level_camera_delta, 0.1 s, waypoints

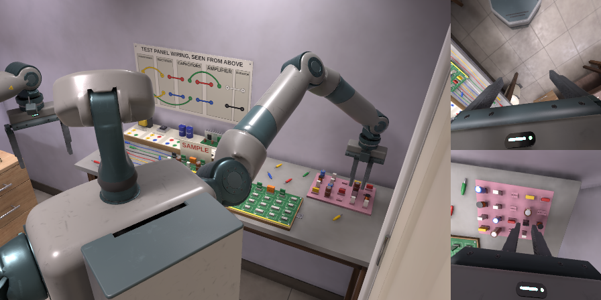R 504 761 1042, -1 100 0, 89 1 -45, 31. L -547 584 920, 0 100 0, -80 0 -61, 128. Base. Camera 837, 1 51 86, 100 -2 0

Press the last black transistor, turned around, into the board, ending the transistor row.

R499529501500498499500 L500500500500500500500 B500500500
